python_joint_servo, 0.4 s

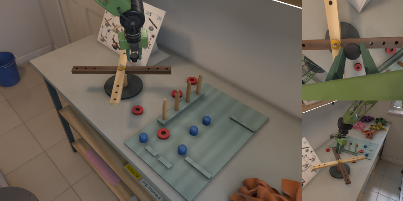R joints 0 38 102 24 38 -94, 871 60 163, 8 26 -96, 96 -27 1, 36. Torso joints 666. Base. Camera 561 -791 773, 30 66 -69, 90 -43 -2
arm.servo_j([0.003, 0.656, 1.778, 0.427, 0.672, -1.636])
arm.gripper.move(0.036)
torso.move(0.666)
base.move(0.000, 0.000, 0.000)

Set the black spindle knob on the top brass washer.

arm.servo_j([-0.045, 0.595, 1.918, 0.474, 0.543, -1.469])
arm.gripper.move(0.026)
